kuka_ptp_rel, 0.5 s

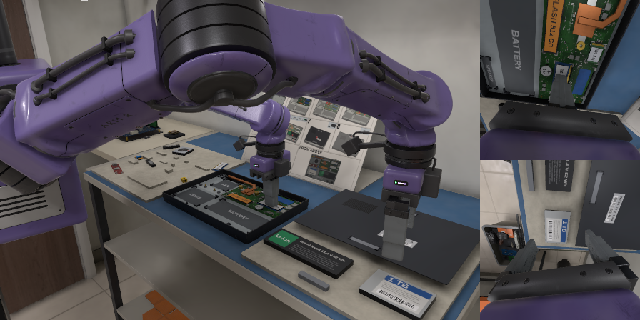R joints 130 50 29 80 98 82 -132, 552 -408 118, 0 0 -100, 87 50 0, 94. L joints 88 -1 77 59 -57 -94 14, 546 -47 29, 1 0 -100, 96 26 1, 0. Torso joints 701. Base. Camera 94 -742 445, 44 83 -35, 87 -48 -4

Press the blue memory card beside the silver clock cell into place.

R: PTP_REL {A1 -0.87, A2 -1.47, A3 0.60, A4 -0.83, A5 0.37, A6 0.31, A7 0.43}
L: PTP_REL {A1 0.16, A2 1.02, A3 0.00, A4 0.21, A5 0.50, A6 0.21, A7 -1.02}
SET_base({forward 0.1, left 0.0, turn_left 0.05})
